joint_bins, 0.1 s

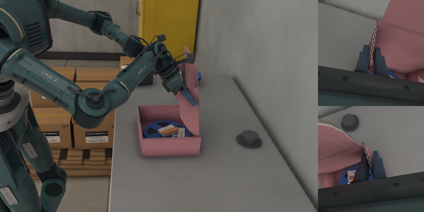R joints 59 17 -59 86 23 -85 57, 624 -87 216, 64 -7 -77, -9 -100 2, 10. L joints 63 33 -80 102 10 -74 81, 603 125 218, 85 6 -52, 8 -100 1, 11. Torso joints 478. Base. Camera 400 -1088 743, 10 87 -48, 100 -8 5

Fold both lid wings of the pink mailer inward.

120 133 124 141 112 132 139 17 120 130 124 133 106 127 139 18 128 128 128 128
